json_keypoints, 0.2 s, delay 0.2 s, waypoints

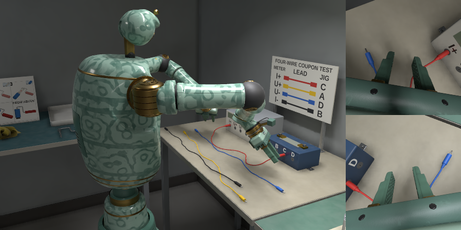R 570 -236 934, 45 -47 -76, -72 -70 0, 34. L 553 302 933, 42 49 -76, 77 -64 0, 34. Base. Camera -219 -1172 1492, 34 89 -31, 93 -36 -2
{"right": {"points": [516.1, -180.4, 1025.0, 589.9, -217.6, 933.8, 550.9, -255.2, 933.8]}, "left": {"points": [503.2, 243.0, 1025.0, 573.7, 284.9, 933.4, 532.6, 319.4, 933.2]}, "base": [0.0, 0.0, 0.000]}

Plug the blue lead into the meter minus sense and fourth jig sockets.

{"right": {"points": [510.9, -200.9, 1015.1, 570.5, -257.9, 923.9, 522.9, -282.4, 923.7]}, "left": {"points": [498.9, 240.6, 1015.3, 554.4, 300.4, 923.3, 505.3, 321.9, 923.3]}}
